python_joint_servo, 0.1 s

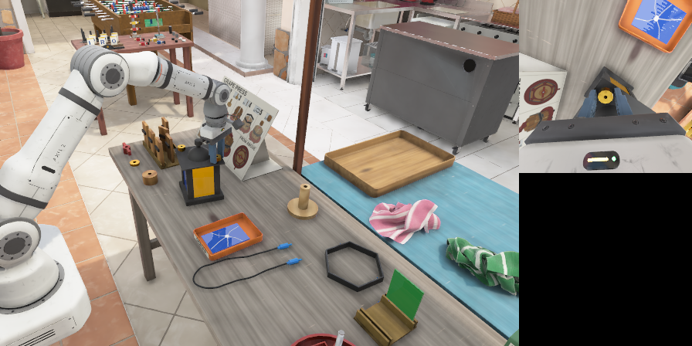R joints -13 39 79 0 62 -100, 671 139 171, 0 -1 -100, -92 -40 1, 32. Torso joints 480. Camera 122 -787 810, 52 66 -55, 80 -60 4
arm.servo_j([-0.227, 0.688, 1.374, -0.009, 1.085, -1.752])
arm.gripper.move(0.032)
torso.move(0.480)

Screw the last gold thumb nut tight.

arm.servo_j([-0.227, 0.686, 1.378, -0.010, 1.078, -2.220])
